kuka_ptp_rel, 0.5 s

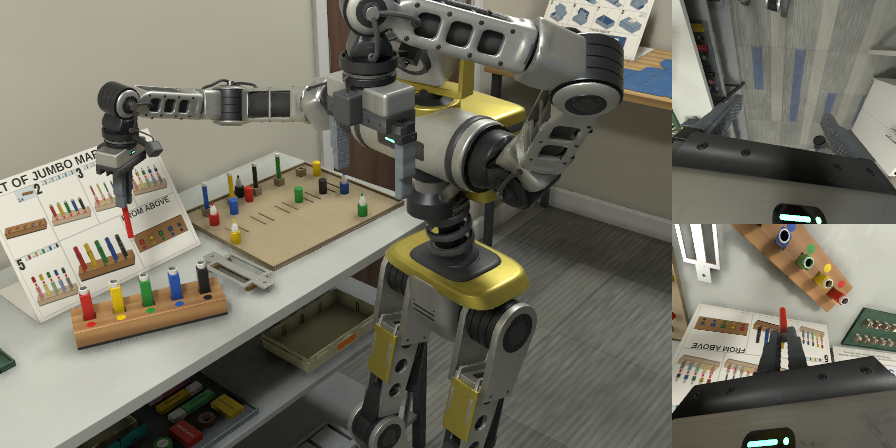R joints 60 69 -42 91 -106 105 -111, 449 -452 237, 10 -6 -99, 82 58 4, 10. L joints -22 142 51 81 136 -108 33, 389 259 516, 0 0 -100, 0 100 0, 110. Torso joints 467. Base. Camera 971 969 935, -52 -71 -47, -79 61 -4

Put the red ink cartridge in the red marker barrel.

R: PTP_REL {A1 12.37, A2 -21.45, A3 -8.62, A4 -23.46, A5 -12.37, A6 -3.06, A7 -23.68}
R: GRIP(0.2)
